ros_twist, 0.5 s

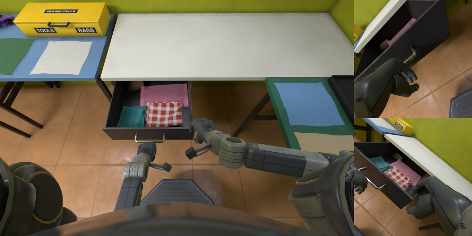R 343 -71 833, 10 17 -98, 96 26 14, 26, tips 15 26 124, 21 67 125, 4 67 125, -12 68 121, -27 70 109. L 300 115 671, -1 0 -100, -100 5 1, 8, tips 15 -36 124, 21 -58 125, 4 -58 125, -13 -59 121, -28 -61 110. Base. Head 0 62. Camera 96 -1 1445, 47 0 -88, 0 -100 0

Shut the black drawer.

right_twist: {linear: {x: 0.000, y: -0.001, z: 0.000}, angular: {x: 0.00, y: 0.00, z: 0.00}}
right_gripper: {position: 0.027}
right_thumb: {thumb_x: 0.000, thumb_y: 0.000, thumb_z: 0.000}
right_index: {index_x: 0.000, index_y: 0.000, index_z: 0.000}
right_middle: {middle_x: 0.000, middle_y: 0.000, middle_z: 0.000}
right_ring: {ring_x: 0.000, ring_y: 0.000, ring_z: 0.000}
right_little: {little_x: 0.000, little_y: 0.000, little_z: 0.000}
left_twist: {linear: {x: 0.021, y: 0.001, z: -0.048}, angular: {x: 0.00, y: 0.00, z: 0.00}}
left_gripper: {position: 0.008}
left_thumb: {thumb_x: 0.000, thumb_y: 0.000, thumb_z: 0.000}
left_index: {index_x: 0.000, index_y: 0.000, index_z: 0.000}
left_middle: {middle_x: 0.000, middle_y: 0.000, middle_z: 0.000}
left_ring: {ring_x: 0.000, ring_y: 0.000, ring_z: 0.000}
left_little: {little_x: 0.000, little_y: 0.000, little_z: 0.000}
cmd_vel: {linear: {x: 0.000, y: 0.000}, angular: {z: 0.000}}
head: {pan: 0.00, tilt: 0.00}
